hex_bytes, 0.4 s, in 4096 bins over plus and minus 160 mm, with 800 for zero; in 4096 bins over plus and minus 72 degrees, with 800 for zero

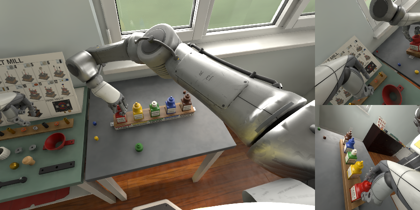R -171 545 414, 0 100 0, 86 0 -52, 27, tips 15 29 134, 26 72 135, 6 71 135, -11 47 60. L -459 465 313, 0 100 0, 2 0 -100, 13, tips 15 -30 134, 17 -71 135, 7 -47 81, -11 -44 72. Base. Head -13 51. Camera 657, 0 78 63, 100 0 0

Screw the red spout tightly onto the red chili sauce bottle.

8187F2805800802D71E23800800800800800800800800800800800800800800800800800800DFF800800800800800800800800800800800800800800800800800
